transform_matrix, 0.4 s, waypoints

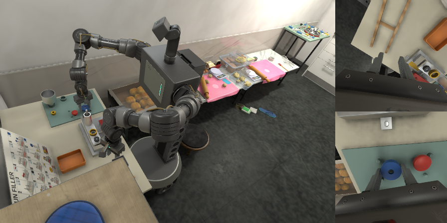R 476 -284 34, 0 0 -100, 98 18 0, 50. L 488 253 202, 0 0 -100, 43 -90 0, 41. Base. Camera 684 779 1118, -48 -52 -71, -83 53 17
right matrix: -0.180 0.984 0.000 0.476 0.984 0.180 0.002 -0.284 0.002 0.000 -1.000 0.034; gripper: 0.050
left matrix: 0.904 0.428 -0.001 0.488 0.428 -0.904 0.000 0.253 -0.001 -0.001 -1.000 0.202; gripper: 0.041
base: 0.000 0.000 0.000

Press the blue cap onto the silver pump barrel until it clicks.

right matrix: -0.180 0.984 0.000 0.477 0.984 0.180 0.001 -0.277 0.001 0.000 -1.000 0.109; gripper: 0.040
left matrix: 0.904 0.428 -0.001 0.487 0.428 -0.904 0.001 0.253 -0.001 -0.001 -1.000 0.202
